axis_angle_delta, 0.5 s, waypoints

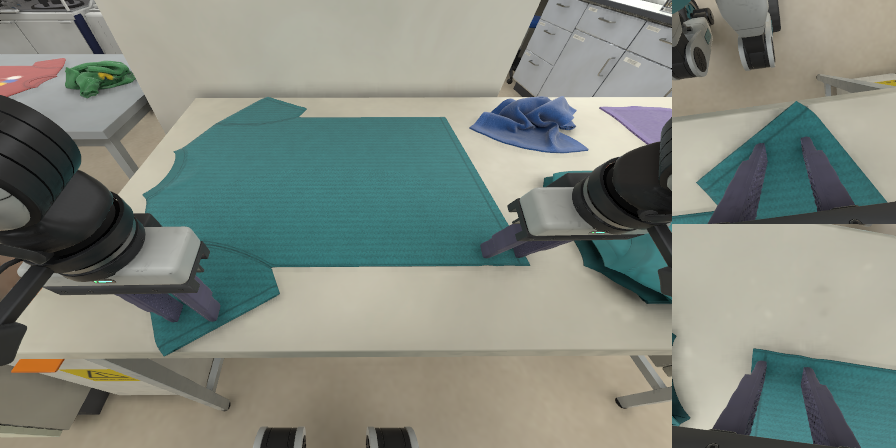R 396 -272 837, 35 0 -94, -2 100 0, 42. L 295 196 835, 9 0 -100, -2 100 0, 41. Base. Head 0 49. Camera 147 0 1180, 66 0 -75, 0 -100 0

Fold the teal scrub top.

right position: -0.1 0.5 -0.4; rotation: 0.87 0.45 -0.19 0.3; gripper: 2.8
left position: 0.0 -0.6 -0.3; rotation: 0.23 0.97 -0.05 0.5; gripper: 2.7
base: 0.0 0.0 0.0
